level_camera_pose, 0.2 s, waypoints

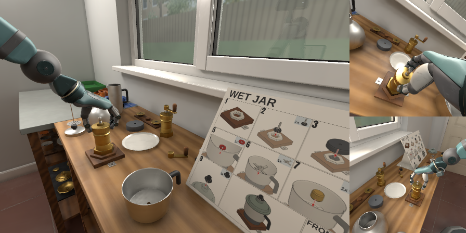R -240 244 524, -10 98 17, 85 -1 53, 52, tips 14 12 125, 24 80 126, 6 80 125. Base. Camera 1152, 1 36 93, 100 -2 0
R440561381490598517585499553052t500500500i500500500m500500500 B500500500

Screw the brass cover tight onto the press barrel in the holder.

R440561380490586549598500520038t502510499i499495499m500493499
